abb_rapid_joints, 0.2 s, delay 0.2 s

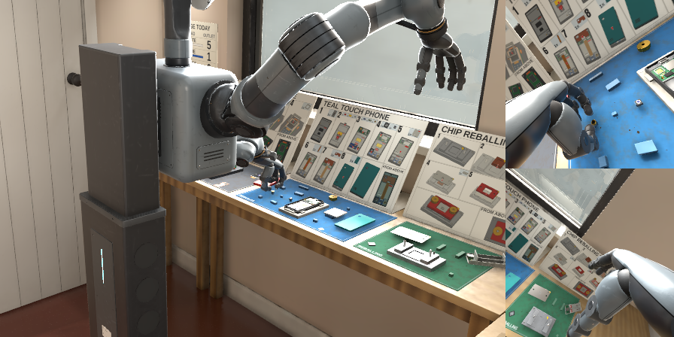R joints 51 133 -31 118 121 -61 18, 466 -421 437, 1 0 -100, 100 0 1, 96, tips 17 -13 122, 29 106 123, 6 107 125, -18 107 121. L joints 14 38 -50 121 -1 -85 72, 489 119 15, 1 0 -100, -98 -19 -1, 6, tips 17 -31 108, 25 -62 109, 6 -44 75, -13 -40 67. Torso joints 644. Base. Camera -720 -1128 667, 63 70 -32, 75 -66 3
T_ROB_R: MoveAbsJ [50.9,132.6,-31.2,117.6,120.9,-61.4,17.8], vmax, fine, tool0;
T_ROB_R: g_MoveTo 96.0;
T_ROB_R: Set_thumb [16.9,-12.7,121.9];
T_ROB_R: Set_index [29.1,106.0,123.5];
T_ROB_R: Set_middle [5.6,107.0,124.6];
T_ROB_R: Set_ring [-18.0,106.8,121.1];
T_ROB_L: MoveAbsJ [13.9,37.9,-49.8,120.9,-0.7,-84.8,71.5], vmax, fine, tool0;
T_ROB_L: g_MoveTo 5.7;
T_ROB_L: Set_thumb [16.9,-30.7,108.0];
T_ROB_L: Set_index [25.3,-62.2,109.2];
T_ROB_L: Set_middle [5.6,-43.7,74.8];
T_ROB_L: Set_ring [-13.1,-40.0,66.6];
Set_torso [643.6];
Set_base [0.0,0.0,0.0];

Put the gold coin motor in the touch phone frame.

T_ROB_R: Set_thumb [16.8,-12.7,121.9];
T_ROB_L: MoveAbsJ [13.6,37.8,-50.1,120.0,-1.3,-83.9,71.8], vmax, fine, tool0;
T_ROB_L: g_MoveTo 5.9;
T_ROB_L: Set_thumb [16.9,-30.2,107.6];
T_ROB_L: Set_index [25.1,-61.7,109.1];
T_ROB_L: Set_middle [5.6,-43.6,74.3];
T_ROB_L: Set_ring [-13.2,-40.1,66.0];
